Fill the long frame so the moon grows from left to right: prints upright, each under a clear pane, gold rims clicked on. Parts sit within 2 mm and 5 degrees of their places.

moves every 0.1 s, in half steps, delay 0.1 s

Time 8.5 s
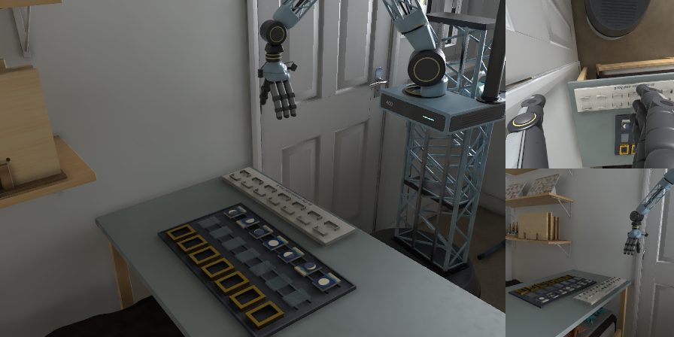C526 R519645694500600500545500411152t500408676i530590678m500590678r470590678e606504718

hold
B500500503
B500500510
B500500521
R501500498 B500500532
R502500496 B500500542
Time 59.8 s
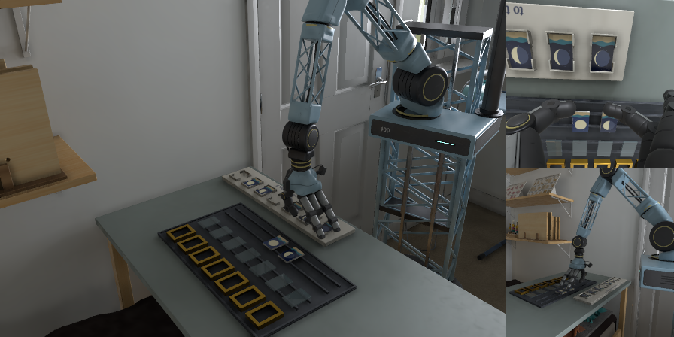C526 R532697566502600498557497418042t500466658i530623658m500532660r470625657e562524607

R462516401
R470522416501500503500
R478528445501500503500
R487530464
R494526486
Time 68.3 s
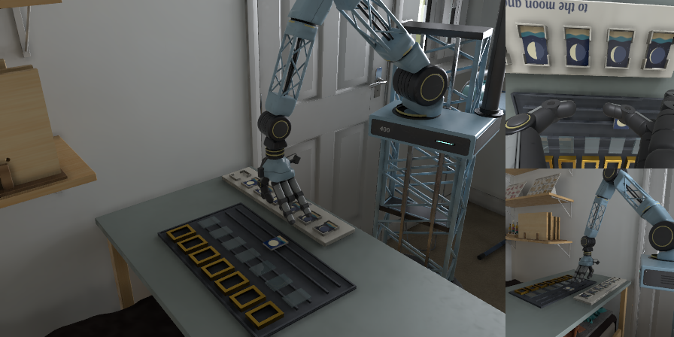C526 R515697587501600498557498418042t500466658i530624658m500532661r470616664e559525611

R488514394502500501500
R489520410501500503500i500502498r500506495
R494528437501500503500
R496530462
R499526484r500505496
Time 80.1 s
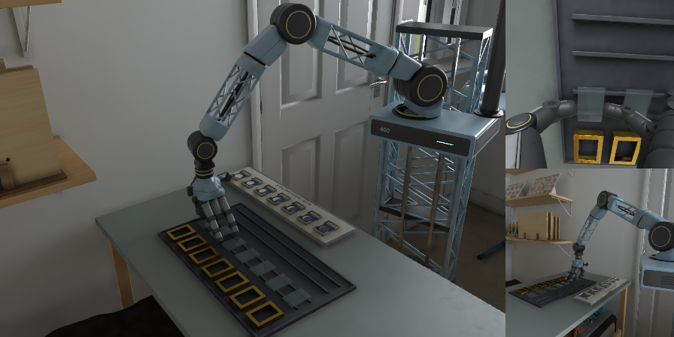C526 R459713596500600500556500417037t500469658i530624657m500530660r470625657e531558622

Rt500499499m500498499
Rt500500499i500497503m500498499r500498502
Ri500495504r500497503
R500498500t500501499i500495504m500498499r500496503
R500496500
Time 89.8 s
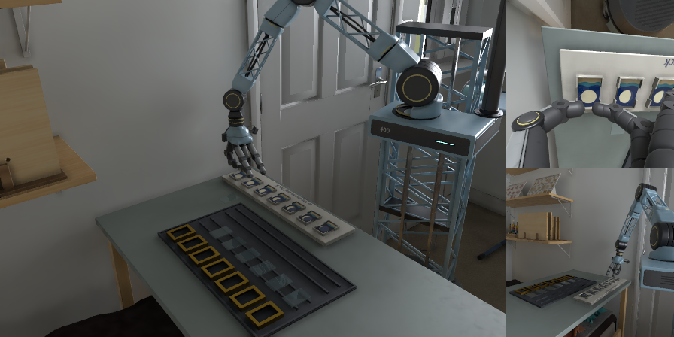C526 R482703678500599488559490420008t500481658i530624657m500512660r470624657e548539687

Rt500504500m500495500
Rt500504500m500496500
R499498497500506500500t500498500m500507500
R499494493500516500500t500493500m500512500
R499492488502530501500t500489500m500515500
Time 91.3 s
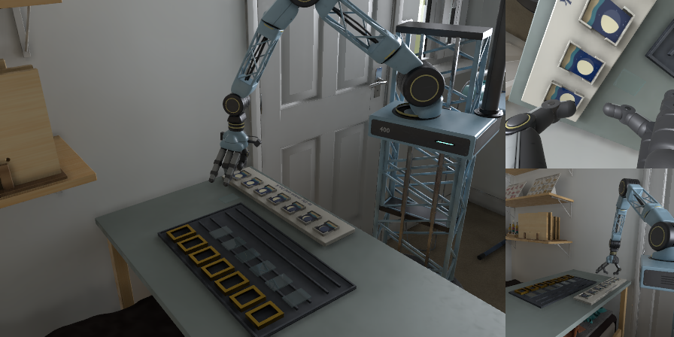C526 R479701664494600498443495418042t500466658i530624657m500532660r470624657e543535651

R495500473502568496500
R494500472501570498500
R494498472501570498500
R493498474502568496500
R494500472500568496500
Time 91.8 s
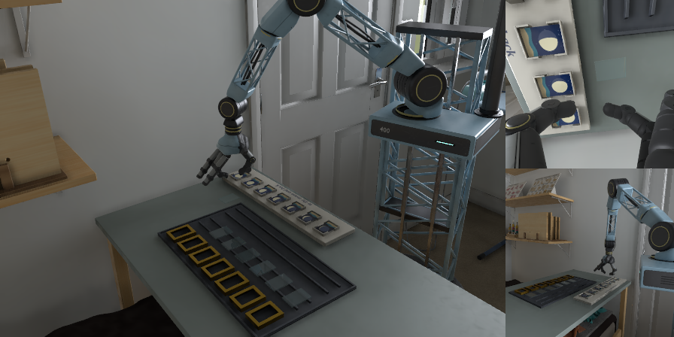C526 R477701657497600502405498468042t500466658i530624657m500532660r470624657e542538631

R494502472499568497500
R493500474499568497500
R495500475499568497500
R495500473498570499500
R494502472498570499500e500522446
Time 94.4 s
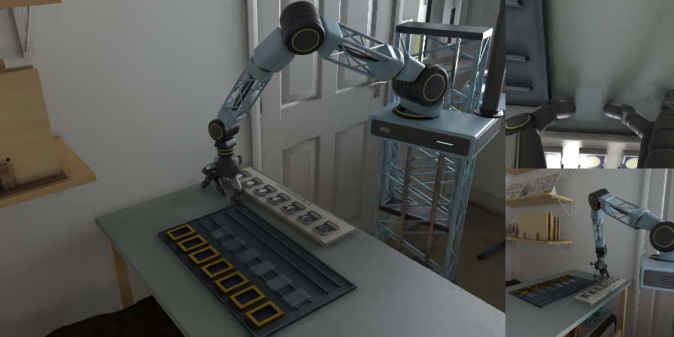C526 R473716642500600500440500580042t500466658i530624657m500532660r470624657e536559604

hold
hold
R500500500
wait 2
Rt500505500m500496500
Rt500506500m500495500
Rt500506500m500495500
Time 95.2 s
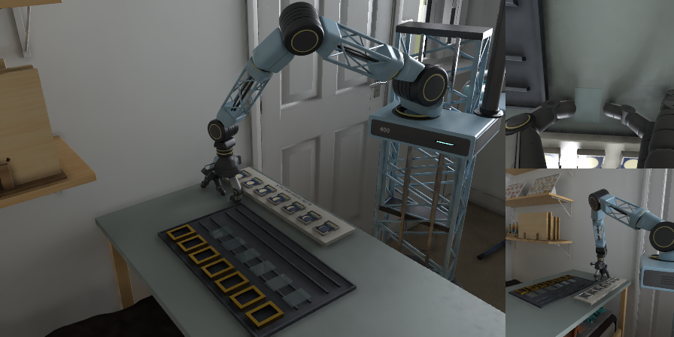C526 R472716643500600500440500580039t500467658i530624657m500530660r470624657e536559605

Rt500504500m500495500
Rt500500499i500499500m500498499r500499501
Ri500498502r500496504
Ri500497503r500494505
Ri500494505r500495504
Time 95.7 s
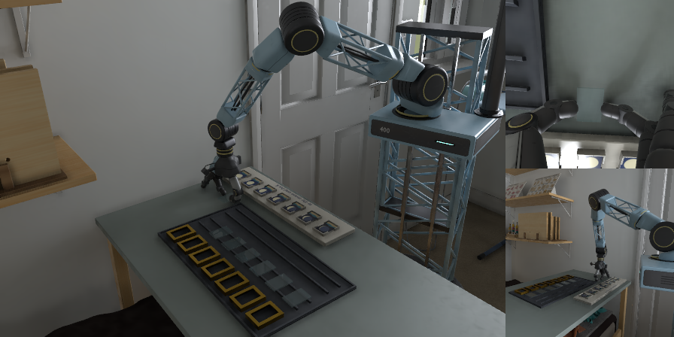C526 R472716643500600500440500580036t500469658i530623659m500528660r470621660e536559605

Rt500501500i500497503m500498500r500498502
Ri500498502r500497502
Ri500498501
R500498500i500499500r500498501
Rm500498499r500498501
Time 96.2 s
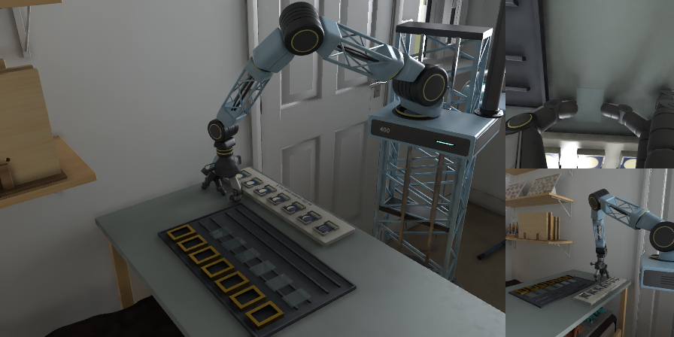C526 R472716643500600500440500580035t500469658i530616664m500528660r470617663e536559605

R500498500
R500494500
R500490500
R500486500
R500484500
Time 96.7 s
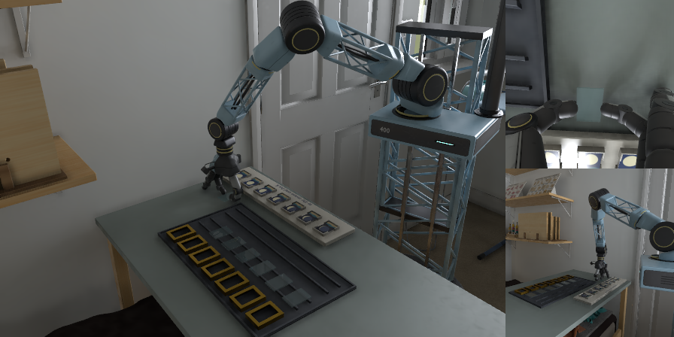C526 R472714643500600500440500580035t500469658i530614666m500528660r470615664e537557605

R500484500
R502486501
R502490501
hold
hold
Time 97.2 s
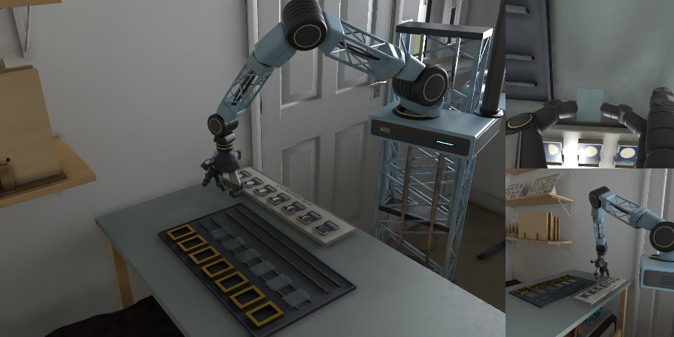C526 R472711643500600500440500580035t500469658i530614666m500528660r470615664e538555605

hold
R514468512502500501500
R532436525504500500500
R558432545509502500500e541442489
R576458558512502499500e536454491
R579486562512502499500
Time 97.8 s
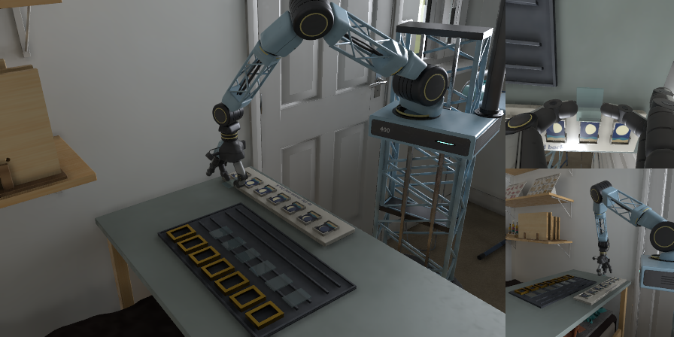C526 R479701648500600503441497580035t500469658i530614666m500528660r470615664e543547604

R572500558512502499500
R553512542510500498500
R532518525
R514520512503500499500
R504518504t500502499
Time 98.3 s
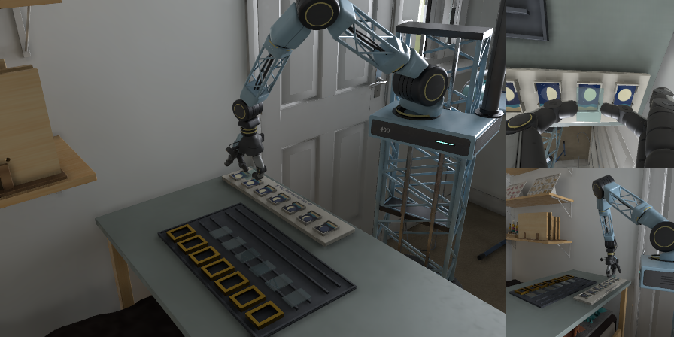C526 R495702661500599511441491580035t500469658i530613666m500528660r470615664e546542607

R501512498
R501504498501500498500
R500500500
hold
hold
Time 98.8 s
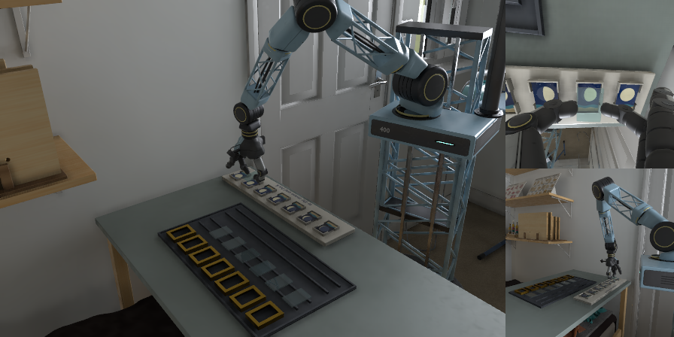C526 R495704661500599512441491580035t500469658i530613666m500528660r470615664e545543606

hold
R501514503500502500500
R502528505
R502528505
R501516503
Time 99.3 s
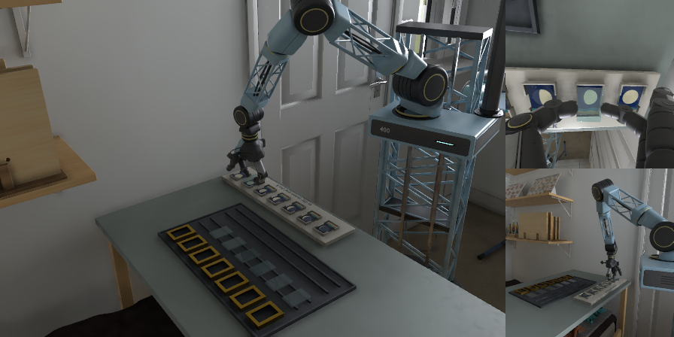C526 R495709662501599512442491581035t500469658i530613666m500528660r470615664e543546607

R499506497
R496502494499500502500
R498504495496500504500
R500504500490500506500
R501504503491500504500
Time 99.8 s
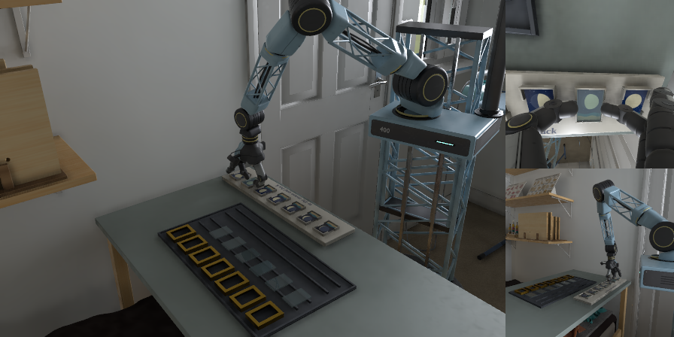C526 R495710661498600509442492581035t500469658i530613666m500528660r470615664e542545612

R501504503493500501500
R502504501496500500500
hold
hold
hold
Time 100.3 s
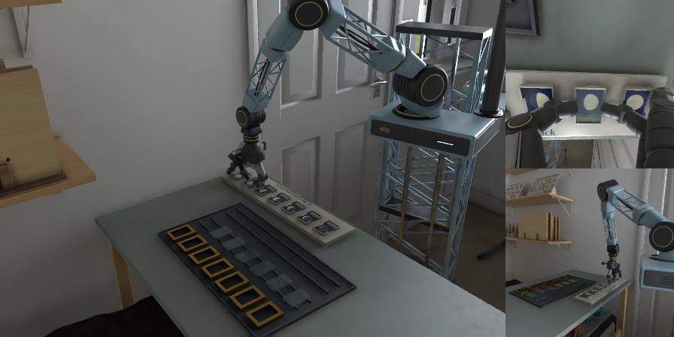C526 R495711662497600505442494581036t500469658i530614666m500528660r470615664e541543617

R501500498i500505496m500498500
R501498498t500501500i500502499m500499500
R500490500t500499500i500501500m500501500
R500480500
R497466492500490500500t500498500m500502500
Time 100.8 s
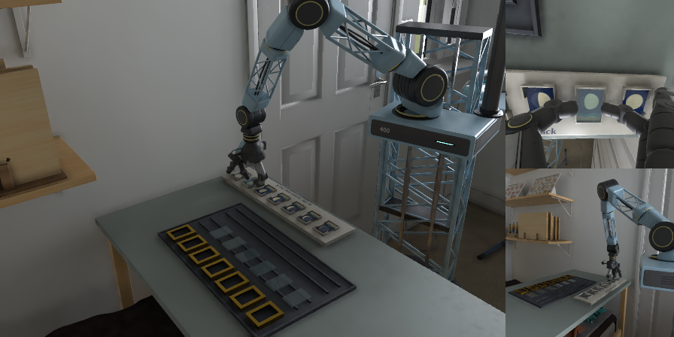C526 R495709661497600505442494581036t500469658i530614666m500529660r470615664e542542616

R493458479500478500500t500497500i500504497m500504500r500504497e526472484
R487456462498460499500i500507494m500503500r500507495e529470486
R486464448498444499500i500509492r500508494e527470491
R480474441499436497500i500505496e523474498
R479482438501432498500i500505496r500503497e515482501
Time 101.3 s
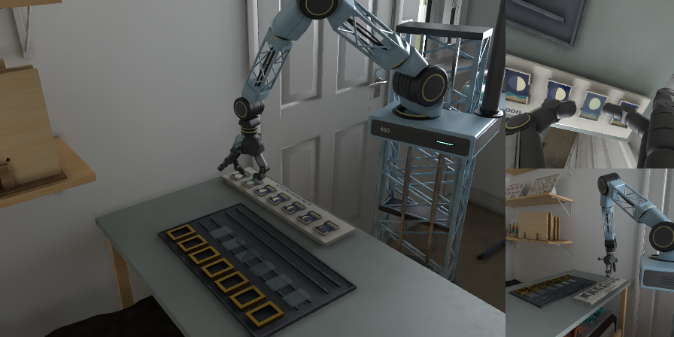C526 R492699651496600503415495553042t500466657i530618663m500532660r470623659e549535614

R480492437498430499500i500505496e510488503
R480498437498430499500i500505495e504492504
R479500438499432497500
R478500436499432497500i500503497
R480500437498432499500i500505496
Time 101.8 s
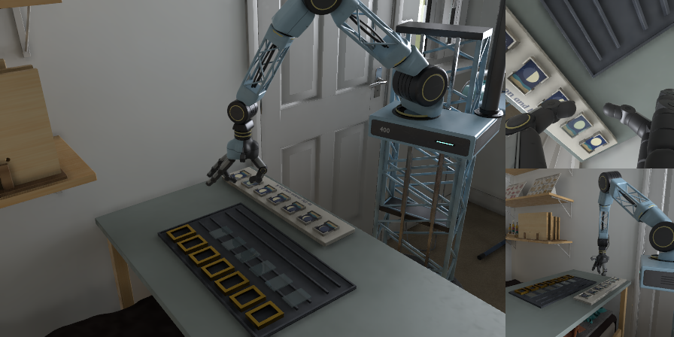C526 R486698634497600501400497492042t500466658i530620661m500532660r470624657e550533614

R480500437498432499500
R479500438500432500500
R480500437500432500500i500501499
R480500437500432500500
R480500437501430498500
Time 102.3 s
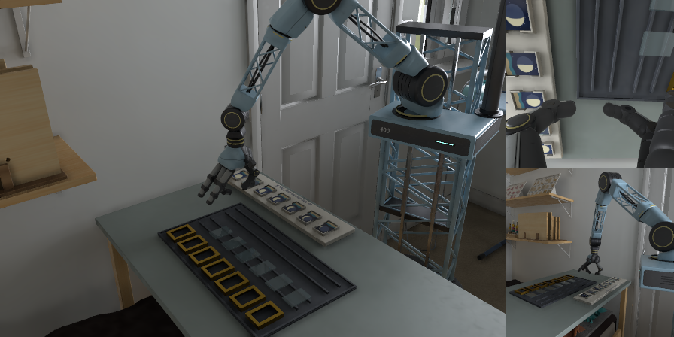C526 R481698618497600499425497434042t500466658i530625657m500532660r470624657e549534615

R478500436501430498500
R480500437499432497500
R479500438498432499500e491512496
R479500438500432500500e490514493
R479500434500432500500e489516495
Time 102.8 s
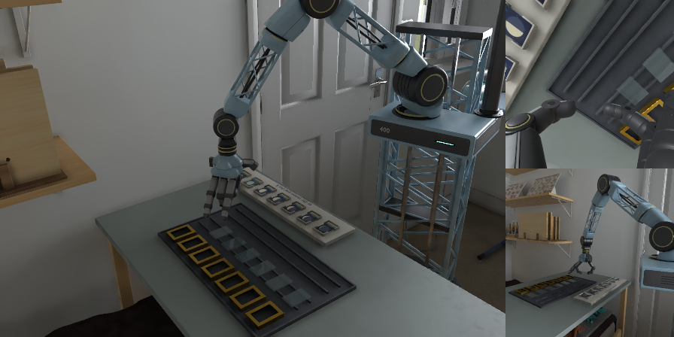C526 R476698601499600499480499402042t500466658i530625657m500532660r470624657e546538614

R480500437500432500500e488518496
R480502437500432500500e487520496
R482506437502432501500e484522496
R484512443502438501500e482526496
R486518453500448500500e482528496
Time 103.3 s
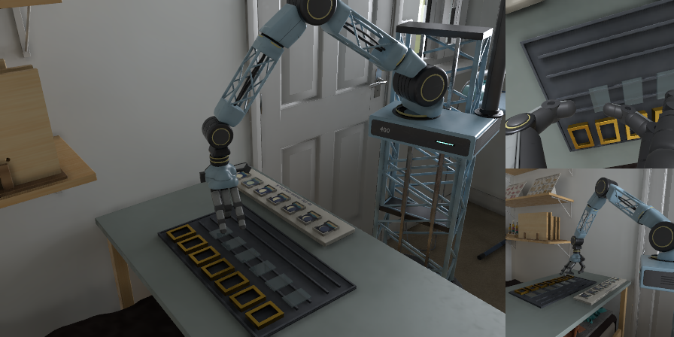C526 R471699585500600500540500408042t500466658i530625657m500532660r470624657e542544612

R490522466500464500500
R494524481499480502500
R496520489499492502500
R499514497
R500508500
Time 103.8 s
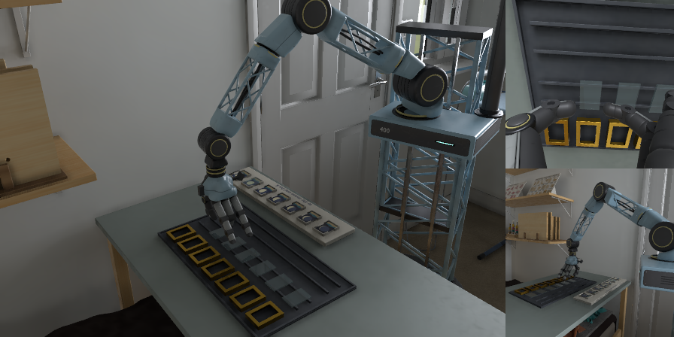C526 R470704579500600500557500418042t500466658i530625657m500532660r470624657e539549611

hold
R502500501
hold
hold
hold
R500518500
